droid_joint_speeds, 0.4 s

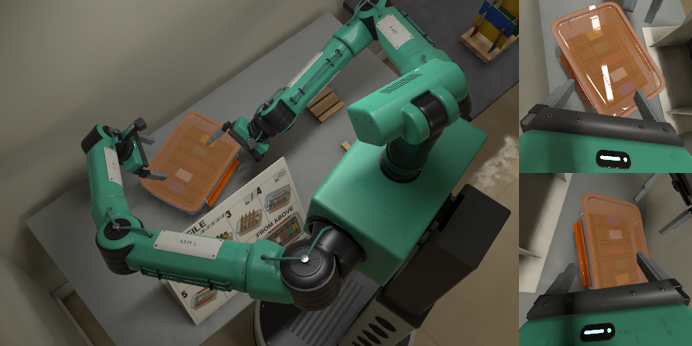R joints 57 38 -100 114 21 -39 -5, 494 -14 144, 41 57 -71, 83 10 55, 110. L joints 73 25 -102 59 -54 70 80, 638 115 147, -35 -48 -80, -85 53 5, 110. Torso joints 801. Base. Camera -10 584 1749, 22 -35 -91, -80 -60 3

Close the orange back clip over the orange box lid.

[0.00, 0.00, 0.00, 0.00, 0.00, 0.00, 0.00, 0.00, -0.02, -0.11, -0.03, -0.21, 0.17, 0.07, 0.59, 0.00, 0.000, 0.000, 0.000, 0.000]
